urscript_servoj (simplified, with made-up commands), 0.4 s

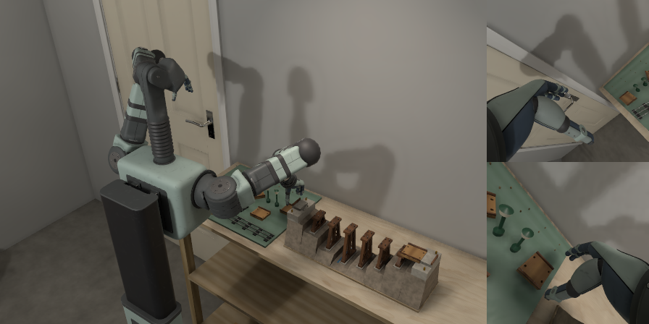R joints 106 28 50 102 44 29 -18, 551 -153 941, 0 1 -100, 100 -5 0, 71, tips 13 -3 104, 20 82 106, 6 81 105, -8 34 55. L joints 161 -14 -54 100 -58 -28 6, 482 327 1309, 0 0 -100, -100 0 0, 81, tips 13 10 103, 18 -89 104, 3 -89 105, -11 -90 102. Torso joints 823. Base. Camera -802 -1002 2092, 66 54 -52, 60 -80 -6
right: servoj([1.8432, 0.4820, 0.8667, 1.7778, 0.7734, 0.4991, -0.3063])
right: rq_move(29)
right: set_thumb([0.013, -0.003, 0.104])
right: set_index([0.020, 0.082, 0.106])
right: set_middle([0.006, 0.081, 0.105])
right: set_ring([-0.008, 0.034, 0.055])
left: servoj([2.8178, -0.2366, -0.9362, 1.7429, -1.0054, -0.4937, 0.1099])
left: rq_move(0)
left: set_thumb([0.013, 0.010, 0.103])
left: set_index([0.018, -0.089, 0.104])
left: set_middle([0.003, -0.089, 0.105])
left: set_ring([-0.011, -0.090, 0.102])
set_torso([0.823])
set_base([0.000, 0.000, 0.0000])

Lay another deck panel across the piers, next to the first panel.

right: servoj([1.7221, 0.3881, 0.8573, 1.6638, 0.7129, 0.5436, -0.3113])
right: rq_move(28)
right: set_index([0.020, 0.081, 0.106])
right: set_middle([0.005, 0.081, 0.105])
left: servoj([2.8204, -0.2364, -0.9365, 1.7415, -1.0070, -0.4970, 0.1115])
set_base([0.000, 0.000, -0.0002])
